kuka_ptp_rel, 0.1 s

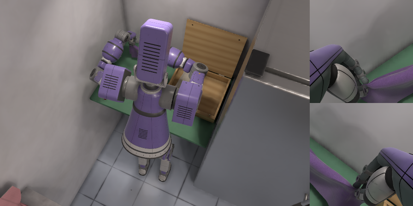R joints 77 5 -80 88 27 -86 80, 499 106 168, 0 5 -100, 100 -2 0, 0, tips 15 40 123, 23 52 125, 6 53 124, -10 43 56. L joints 42 39 -15 95 35 -74 8, 548 310 169, 4 7 -100, -99 12 -3, 0, tips 16 -41 122, 23 -55 124, 6 -54 123, -10 -43 55. Torso joints 511. Base. Camera -643 -246 1687, 45 15 -88, 29 -96 -2

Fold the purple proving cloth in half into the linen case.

R: PTP_REL {A1 0.11, A2 0.49, A3 1.06, A4 3.59, A5 0.26, A6 -2.87, A7 1.55}
L: PTP_REL {A1 0.37, A2 0.91, A3 -0.03, A4 2.52, A5 0.21, A6 -1.49, A7 -0.31}
